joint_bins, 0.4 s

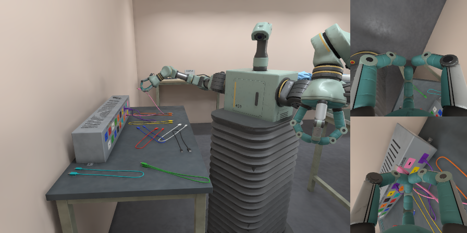R joints 107 127 -85 87 -108 62 -27, 198 -834 198, 70 -45 -55, -45 32 -83, 0, tips 0 -6 133, 8 2 131, -5 2 133. L joints 132 73 -102 119 -129 124 21, 420 408 269, 36 13 -93, 87 32 38, 12, tips 0 14 132, 12 -7 132, -12 -7 133. Torso joints 277. Base. Camera 959 586 487, -57 -76 -30, -80 60 -2

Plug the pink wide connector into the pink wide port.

116 109 112 119 110 137 157 33 128 128 128 128 128 128 128 128 128 128 128 128 128 128 128 128 23 128 128 128 128 128 128 128 128 128 128 128 128 128
